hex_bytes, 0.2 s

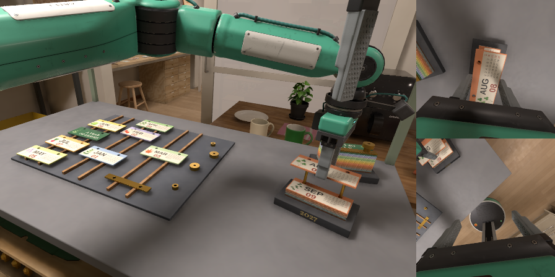R 159 53 178, 0 100 0, 51 0 -86, 110. L 260 273 456, 0 100 -1, -62 -1 -78, 57. Base. Camera 387, 2 43 90, 100 -4 0

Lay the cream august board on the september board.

80080080080080080000080F80683B80080080094F800800800
